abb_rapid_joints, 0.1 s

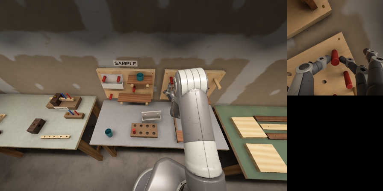R joints -35 53 -13 117 30 -96 69, 716 299 404, 89 45 3, 20 -46 87, 24, tips 0 -25 175, 30 94 177, 0 22 178, -30 94 176. Torso joints 951. Base. Head 28 50. Camera 8 193 1045, 57 30 -77, 47 -88 0
MoveAbsJ [-34.8,52.9,-12.5,116.8,30.1,-96.4,68.9], vmax, fine, tool0;
g_MoveTo 23.7;
Set_thumb [0.0,-25.1,175.0];
Set_index [30.3,94.3,176.5];
Set_middle [0.0,21.9,178.1];
Set_ring [-30.3,94.1,175.9];
Set_torso [950.6];
Set_base [0.0,0.0,0.0];
Set_head [28.0,50.1];

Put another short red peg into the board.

MoveAbsJ [-34.8,52.9,-12.6,116.5,30.0,-96.0,68.7], vmax, fine, tool0;
g_MoveTo 41.7;
Set_thumb [0.0,-36.1,176.0];
Set_index [30.3,111.3,167.5];
Set_middle [0.0,31.9,178.1];
Set_ring [-30.3,112.1,166.9];
Set_base [-0.1,0.0,0.0];
